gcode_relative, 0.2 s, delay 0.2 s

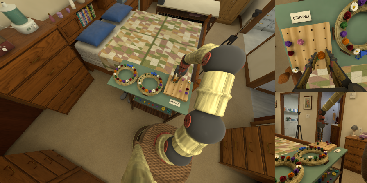R 649 -24 929, -1 -1 -100, 23 97 -1, 29. Base. Camera 40 208 1717, 43 12 -90, 26 -97 0

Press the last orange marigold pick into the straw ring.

G91 G1 X-6.6 Y45.6 Z0.4 A0.0 B0.0 C0.0 S23.1
